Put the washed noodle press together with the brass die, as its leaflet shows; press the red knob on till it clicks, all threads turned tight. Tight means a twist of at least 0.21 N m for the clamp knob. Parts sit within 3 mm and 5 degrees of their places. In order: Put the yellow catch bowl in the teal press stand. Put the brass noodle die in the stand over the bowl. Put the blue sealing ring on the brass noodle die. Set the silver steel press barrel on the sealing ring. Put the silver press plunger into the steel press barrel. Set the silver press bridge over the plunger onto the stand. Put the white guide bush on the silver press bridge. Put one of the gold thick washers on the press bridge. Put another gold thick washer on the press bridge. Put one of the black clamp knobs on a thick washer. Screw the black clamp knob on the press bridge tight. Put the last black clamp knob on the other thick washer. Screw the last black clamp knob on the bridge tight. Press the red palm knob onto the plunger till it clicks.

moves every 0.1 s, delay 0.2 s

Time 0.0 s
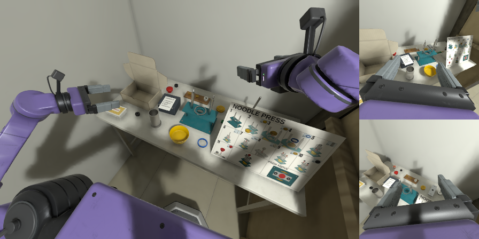C553 R557554337497543590597478513094e602515217 L438588343577530556558504418094e378599235

hold
L505504501499500501500
L513510504498499503500
L525519507497498506500
L536528509495497509500
L544535510494496512500
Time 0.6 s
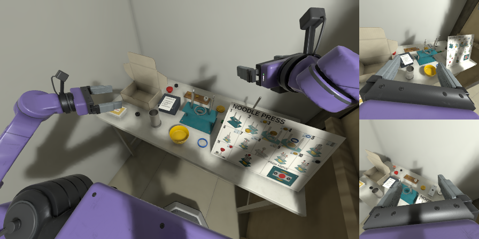C553 R557554337497543590597478513094e602515217 L441590344576533556558504419094e378598236

L549539509493496513500
L551540507493495513500
L552540504493495513500
L552540502493495513500
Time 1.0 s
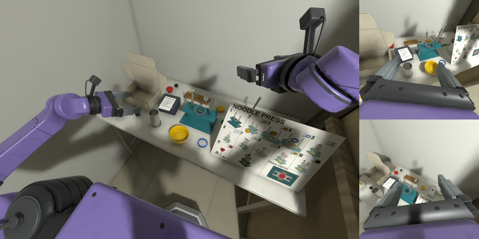C553 R557554337498543590597478513094e602515217 L456602348569547556561506421094e374590245

L551541499493495514488
L550542495493495514500
L548543491493495514485
L547543488494495513500
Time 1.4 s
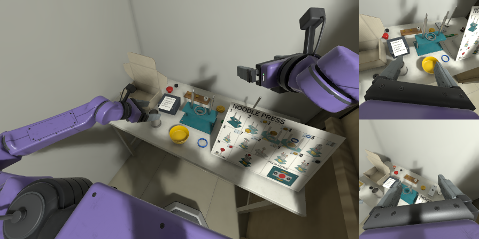C553 R557554337498543590597478513094e602515217 L473616348557562554564509423082e373580266

L546543485494496513483
L545543482494496513500
L544544480493496513486e563493567
L542544480493495513500e567500559
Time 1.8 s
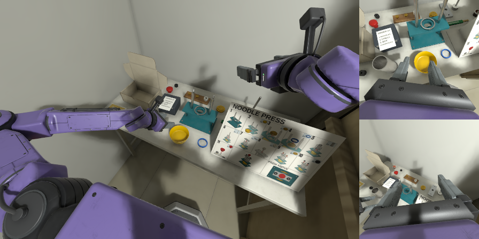C553 R557554337498543590597478513094e602515217 L490632344543574552566513426050e384573293

L540544481493496512500
L532539485495497509500
L521532492497498506500
L510521497
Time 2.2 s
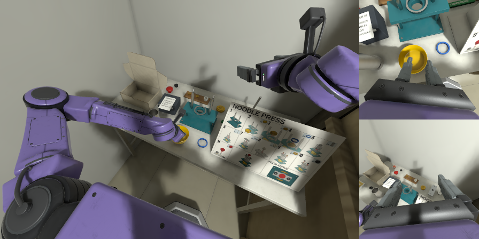C553 R557554337498543590597478513094e602514217 L504647338529583547567517428036e406572314

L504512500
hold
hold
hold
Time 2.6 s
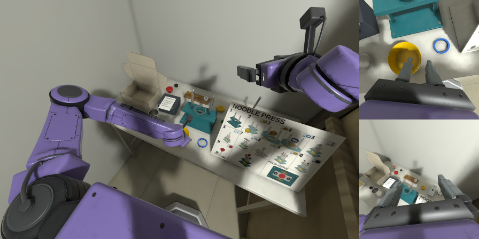C553 R557554337497543590597478513094e602515217 L508654336525585546568519429036e418575320

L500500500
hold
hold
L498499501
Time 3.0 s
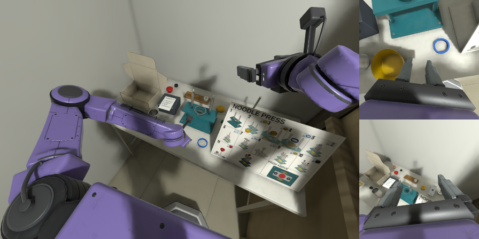C553 R557554337497543590597478513094e602515217 L508654337525585546568518429036e418575320

L493497503500497500500
L485494506500494500500
L476492510500489500500
L471493513500486500500
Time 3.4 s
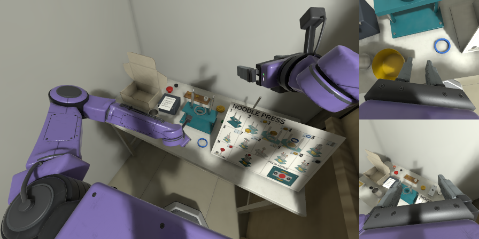C553 R557554337497543590597478513094e602515217 L507654337525585546569518430036e417575319

L475500513500488500500
L484506510
L493508506500497501500
L498506503
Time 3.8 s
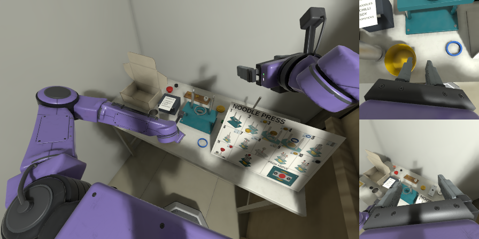C553 R557554337497543590597478513094e602515217 L499652341518585549578518440036e411574317

hold
hold
hold
L498508502
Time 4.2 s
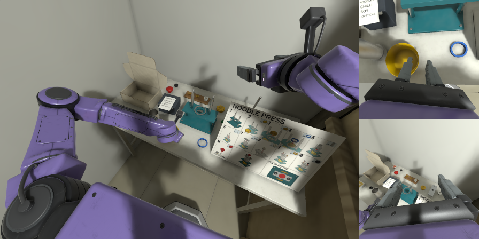C553 R557554337497543590597478513094e602515217 L497654342517585550579519441036e411574317

L496515505
L496522507
L498523508
L500522506
L501519505
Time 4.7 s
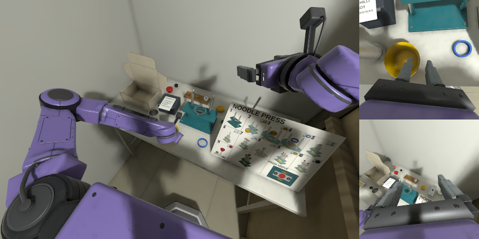C553 R557554337497543590597478513094e602515217 L496658344516585550579519441036e411576317

L502513503
L501507502
hold
L500501500
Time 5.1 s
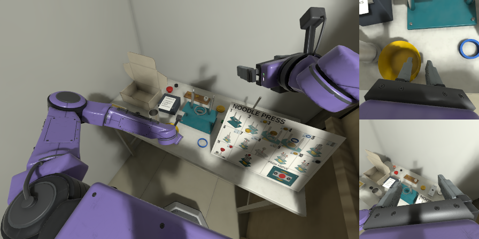C553 R557554337497543590597478513094e602515217 L497665346517585550579519441036e413579318

hold
L500500500500500500464
hold
hold
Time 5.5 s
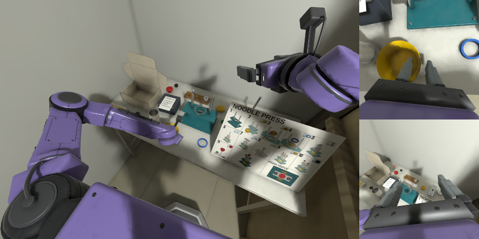C553 R557554337497543590597478513094e602515217 L497666346517585550579519441036e414580318

hold
hold
hold
L501490500
L503481500500501500500
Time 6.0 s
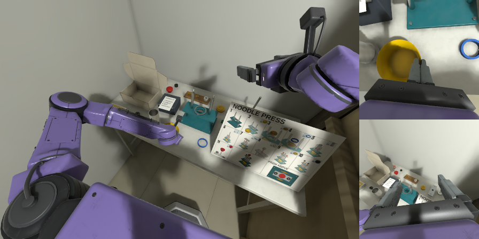C553 R557554337497543590597478513094e602515217 L497666346517585550579519441006e414580318

L506478499500506500500
L508483499500512500500
L509489498500518500500
L509493498500521499500
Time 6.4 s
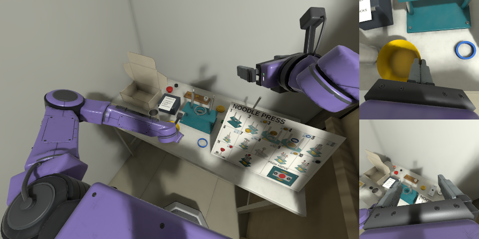C553 R557554337497543590597478513094e602515217 L498661346518585549577519438006e413577317

L509495498500523499500
L509496498500523499500
L510496498500523500500e492497496
L510496497500523500500
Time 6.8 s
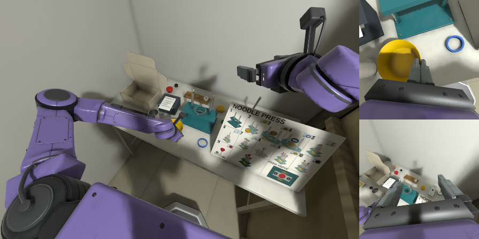C553 R557554337497543590597478513094e602515217 L501658345530585543559518421006e410575316

L510496497500524500500
L510497497500524500500
L510497497500523500500
L510498497500523500500
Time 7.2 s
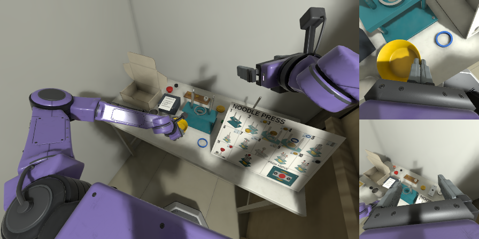C553 R557554337497543590597478513094e602515217 L505657344541585532534518408006e408574315

L510497497500523500500
L510497496500524499500
L510497496500524499500
L509498496500524500500
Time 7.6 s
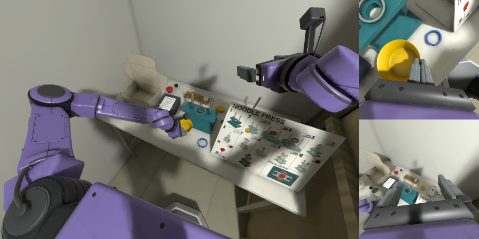C553 R557554337497543590597478513094e602515217 L508657343548585521511518402006e409571315

L509499497500523500500
L508499496500523500500
L507500497500523500500
L506501497500522500500
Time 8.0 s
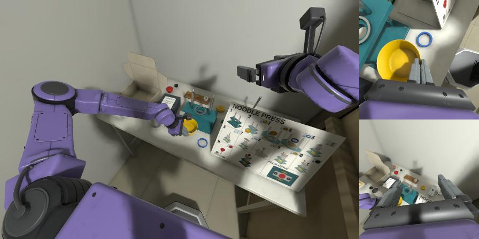C553 R557554337497543590597478513094e602515217 L511656342552585505480518404006e412569317

L505505499500516500500
L505508500500509499500
L504508501501504499500
L503505501
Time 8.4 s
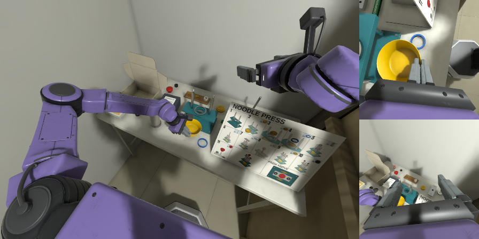C553 R557554337497543590597478513094e602515217 L513657341552585493458518411006e415572318

hold
hold
hold
L504502508
L508504516501500501500
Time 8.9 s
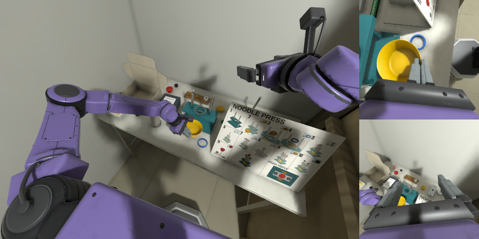C553 R557554337497543590597478513094e602515217 L515659341552585492456519412006e416573319

L513506526
L515507530502500501500
L515507530
L512506526502500500500
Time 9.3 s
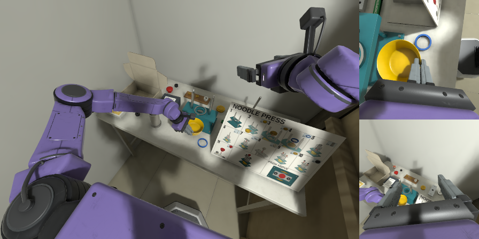C553 R557554337497543590597478513094e602515217 L517660347551585493456519412006e420575320

L511505522
L509505520
L509504519
L509504518
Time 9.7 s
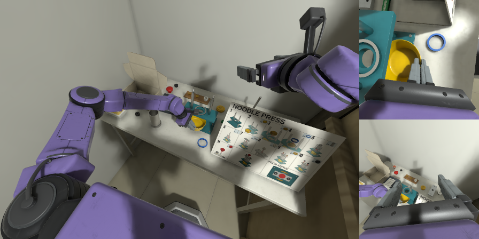C553 R557554337497543590597478513094e602515217 L521662355551586494456520413006e427578323

L509504517
L508503515
L505502511
L502501507
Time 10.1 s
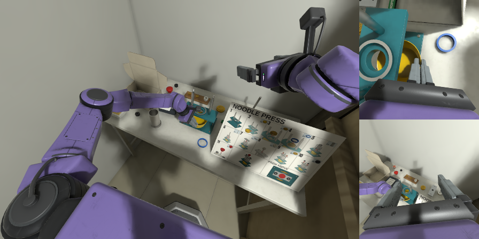C553 R557554337497543590597478513094e602515217 L525664363551586494456520413006e433581323

L501501503
hold
hold
L500501500500500500510
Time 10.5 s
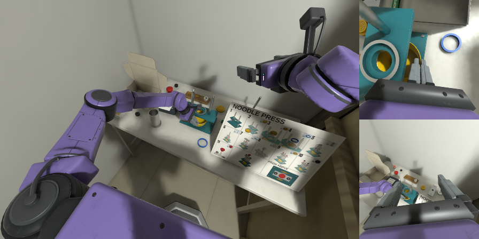C553 R557554337497543590597478513094e602515217 L526664365552585494456521413006e435582324

L500501500500500500509
hold
hold
hold
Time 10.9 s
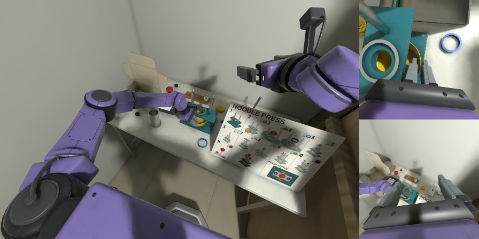C553 R557554337497543590597478513094e602515217 L526665365552585494456521413015e435583324

L500500501503500499500
L501500502507500497500
L502500504512500495500
L502499505515500493500
L502498505517500491500
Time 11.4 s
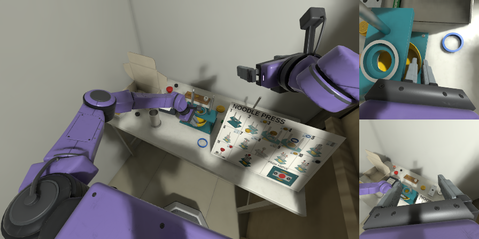C553 R557554337497543590597478513094e602515217 L526665365553585497456524413015e434583324

L502498505517500491500
L502499504515500492500
L503498503512500494500
L501499502507500496500
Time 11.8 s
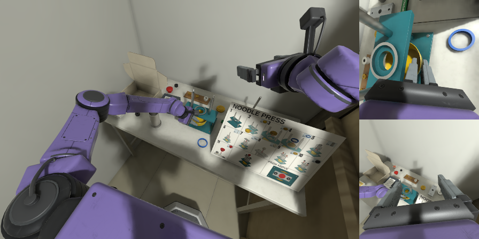C553 R557554337497543590597478513094e602515217 L527664367561578514460546421015e429582323

L500498500
L494494498
L489487496
L483478493499499500500
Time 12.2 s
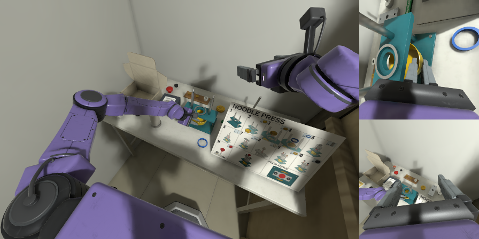C553 R557554337497543590597478513094e602515217 L527664368565574521462554425015e427582322

L479473488498498500500
L477466481496496501500
L477461474493493501500
L481458466491491501500
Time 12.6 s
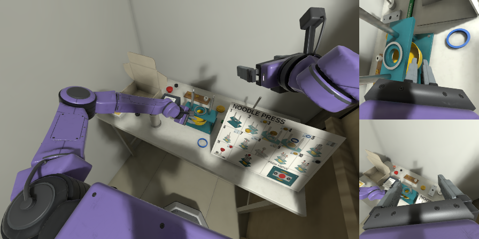C553 R557554337497543590597478513094e602515217 L521656365564574521463554424015e421577321

L483458460489490501500
L486461456489490502500
L488464456490491502500
L491472463493493502500
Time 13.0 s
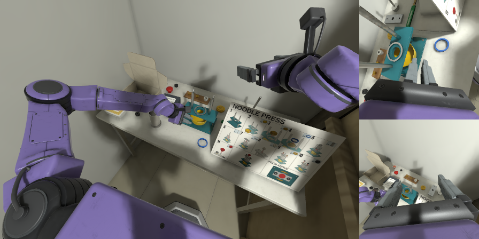C553 R557554337497543590597478513094e602515217 L514642353562576520471545415015e410567316

L494480473495495501500
L496488484
L498494492498499500500
hold
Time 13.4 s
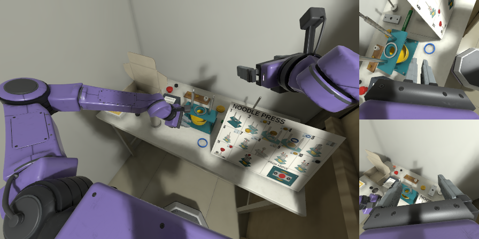C553 R557554337497543590597478513094e602515218 L511632342559579519478538410015e403562311

hold
hold
B500500501
B500500510
B500500527
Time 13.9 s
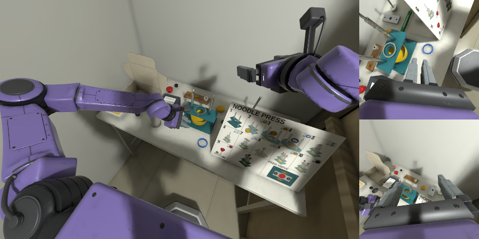C553 R557554337497543590597478513094e602515217 L511632340559579518479537410015e402562309

L499500500 B500500547
R497500501 B500500560
L497500500 B500500565
B500500562
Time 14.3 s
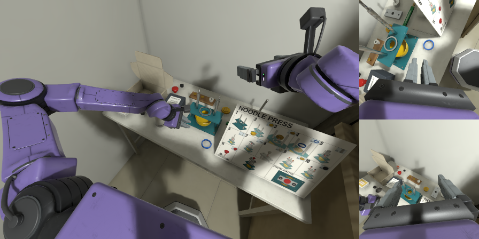C553 R557554337497543590597478513094e601515220 L511632340559579518478537410015e399562308

B500500552
B500500536
L502499500 B501500516
R502500499 B507500503
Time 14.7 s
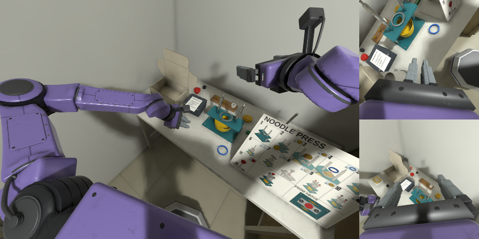C553 R557554337498543590597478513094e602514219 L511632340559579518479537409015e400562307

L503500500 B520500498
B535500499
B547500500
L501503505 B556500501
